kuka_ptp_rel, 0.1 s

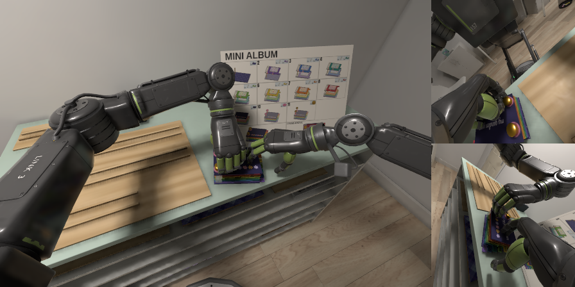R joints 77 56 -83 109 112 -43 -40, 440 -98 850, 7 26 -96, 18 95 27, 67, tips 15 6 124, 23 88 125, 6 89 126, -10 40 66, -21 39 59. L joints 85 15 -82 74 121 -102 -98, 413 24 862, -1 0 -100, 95 31 -1, 0, tips 5 -43 120, 19 -61 125, 4 -55 124, -13 -56 122, -28 -58 109. Torso joints 299. Base. Head 6 46. Camera 99 6 1270, 69 7 -72, 10 -100 0

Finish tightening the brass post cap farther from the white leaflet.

R: PTP_REL {A1 0.02, A2 -0.01, A3 -0.01, A4 0.03, A5 -0.04, A6 0.01, A7 0.06}
R: GRIP(52.7)
L: PTP_REL {A1 0.00, A2 0.04, A3 0.00, A4 0.28, A5 0.06, A6 -0.06, A7 0.18}
L: SET_thumb({thumb_x -0.6, thumb_y 10.8, thumb_z 4.4})
L: SET_index({index_x -0.8, index_y -9.4, index_z 3.0})
